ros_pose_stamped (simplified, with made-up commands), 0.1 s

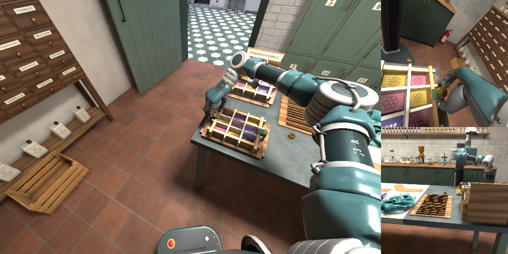R 578 -172 93, -1 0 -100, -38 92 0, 38, tips 15 20 124, 23 73 126, 6 73 125, -10 40 66, -22 39 60. Base. Camera 130 -12 555, 62 -6 -78, -10 -99 0
pose: {position: {x: 0.5779, y: -0.1717, z: 0.0929}, orientation: {x: 0.196, y: -0.981, z: -0.001, w: 0.005}}
gripper: {position: 0.0378}
thumb: {thumb_x: 0.0152, thumb_y: 0.0201, thumb_z: 0.1243}
index: {index_x: 0.0235, index_y: 0.0732, index_z: 0.1256}
middle: {middle_x: 0.0063, middle_y: 0.0728, middle_z: 0.1249}
ring: {ring_x: -0.0101, ring_y: 0.0400, ring_z: 0.0664}
little: {little_x: -0.0216, little_y: 0.0390, little_z: 0.0597}
base: {forward: 0.0000, left: 0.0000, turn_left: 0.000}

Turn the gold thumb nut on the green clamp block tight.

pose: {position: {x: 0.5786, y: -0.1713, z: 0.0919}, orientation: {x: 0.383, y: -0.924, z: 0.000, w: 0.011}}
gripper: {position: 0.0383}
thumb: {thumb_x: 0.0150, thumb_y: 0.0202, thumb_z: 0.1243}
ring: {ring_x: -0.0102, ring_y: 0.0400, ring_z: 0.0658}
little: {little_x: -0.0212, little_y: 0.0391, little_z: 0.0592}
